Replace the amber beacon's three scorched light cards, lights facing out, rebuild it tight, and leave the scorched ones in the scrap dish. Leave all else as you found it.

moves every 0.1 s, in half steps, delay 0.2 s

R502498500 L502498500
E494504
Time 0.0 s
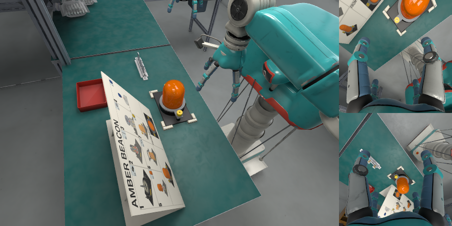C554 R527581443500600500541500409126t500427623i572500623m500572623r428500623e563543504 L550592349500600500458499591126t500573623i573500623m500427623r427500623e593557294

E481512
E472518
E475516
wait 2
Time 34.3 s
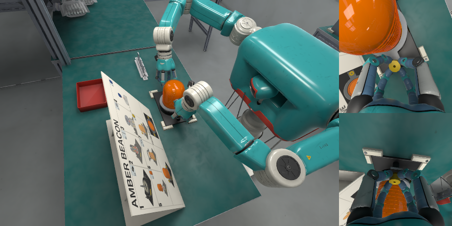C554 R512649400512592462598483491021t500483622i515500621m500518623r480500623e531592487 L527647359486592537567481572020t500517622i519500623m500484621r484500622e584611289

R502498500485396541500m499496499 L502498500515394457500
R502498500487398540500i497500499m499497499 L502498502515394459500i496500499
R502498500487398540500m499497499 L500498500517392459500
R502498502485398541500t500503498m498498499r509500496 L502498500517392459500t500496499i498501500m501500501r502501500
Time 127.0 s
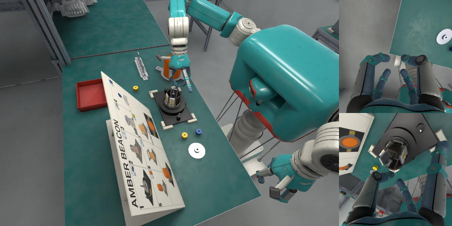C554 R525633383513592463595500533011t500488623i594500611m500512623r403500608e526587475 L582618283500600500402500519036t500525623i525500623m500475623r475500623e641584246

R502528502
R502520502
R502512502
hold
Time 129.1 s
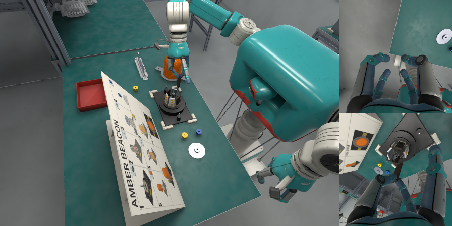C554 R519618384508593464595504532000t500495623i584500618m500508623r413500616e527581474 L582618283500600500402500519036t500525623i525500623m500475623r475500623e641584246

R389498526507504526500r503500502
R385502526507504526500
R381500524507506528500
R379500520505506530500
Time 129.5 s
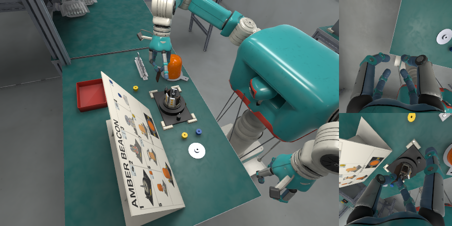C554 R495618390491595469594519530000t500494623i579500621m500507623r418500619e527581472 L582618283500600500402500519036t500525623i525500623m500475623r475500623e641583246

R378500512505506530500
R378500506507506530500
R380500498507506532500
R380502490505506534500e486504444
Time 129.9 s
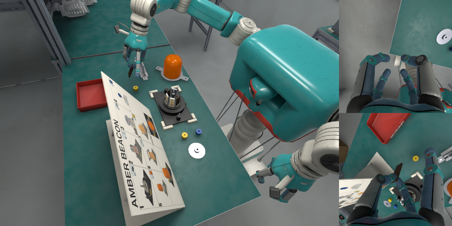C554 R469618393471592474589536528000t500494623i579500621m500507623r419500620e524583466 L582618283500600500402500519036t500525623i525500623m500475623r475500623e641583246

R385518486505506532500
R391536484505504528500
R411562485505504520500
R435576486502502512500
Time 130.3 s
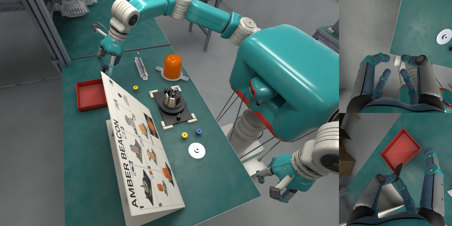C554 R443623391451585480581553527000t500494623i579500621m500507623r419500620e521586453 L582618283500600500402500519036t500525623i525500623m500475623r475500623e641583246

R462566489500502508500
R480548493
R492522496498500502500
R500506498
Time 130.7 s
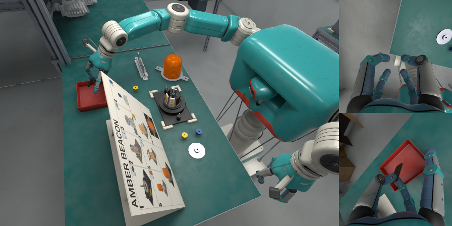C554 R433637390446582482578557526000t500494623i579500621m500507623r419500620e519595444 L582618283500600500402500519036t500525623i525500623m500475623r475500623e641583246

hold
hold
hold
hold
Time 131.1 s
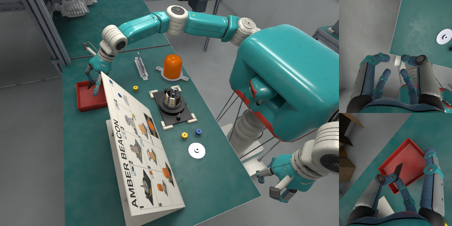C554 R433638389446582482578557526000t500494623i579500621m500507623r419500620e519595444 L582618283500600500402500519036t500525623i525500623m500475623r475500623e641583246

hold
R494514502500502500500
R486530502
R484542503500502500500
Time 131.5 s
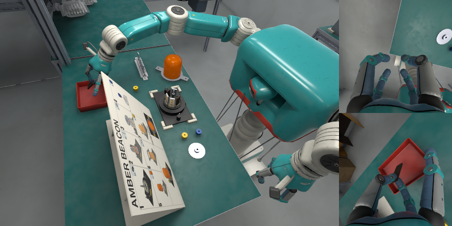C554 R432639389446582482578557526000t500494623i579500621m500507623r419500620e519596444 L582618283500600500402500519036t500525623i525500623m500475623r475500623e641583246

R486540500
R490532500
R494522498
R498510498
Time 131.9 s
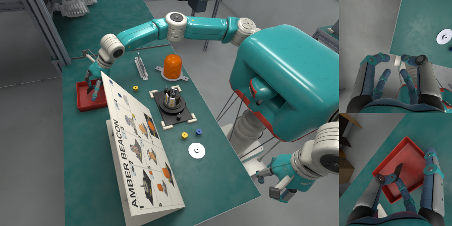C554 R429648390446582482578557525000t500494623i579500621m500507623r419500620e519601439 L582618283500600500402500519036t500525623i525500623m500475623r475500623e641583246

hold
R502496502
hold
hold
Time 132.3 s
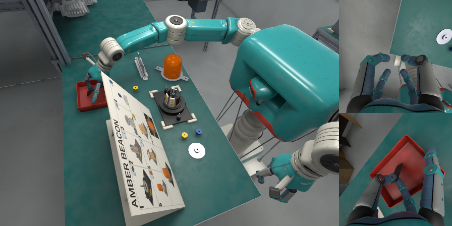C554 R429650389445582482578557525000t500494623i579500621m500507623r419500620e519602438 L582618283500600500402500519036t500525623i525500623m500475623r475500623e641583246

Rt500509495m500487492r499500499
Rt500503499m500495498r499500500
Rt500499500m500501500r499500500
Rt500498500m500502500
Rt500497499m500503499r501500501
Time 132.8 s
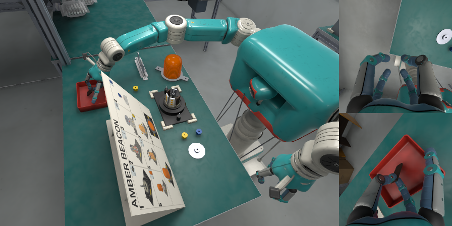C554 R429650389445582482578557525001t500494624i579500621m500508623r418500619e519602438 L582618283500600500402500519036t500525623i525500623m500475623r475500623e641583246

Rt500496499m500504499
hold
Rt500497500i508500495m500502500r493500495
R502494500i512500492
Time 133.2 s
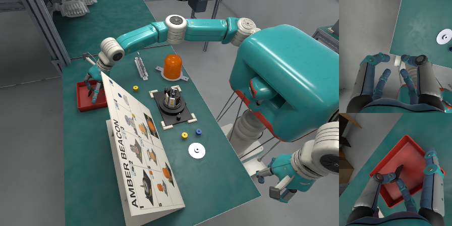C554 R429650389445582482578557525008t500490623i579500621m500511623r419500620e519602438 L582618283500600500402500519036t500525623i525500623m500475623r475500623e641583246

R512478504i513500491r488500491
R526456509i510500493r490500492
R545432516i507500494r492500494
R559414520500502500500
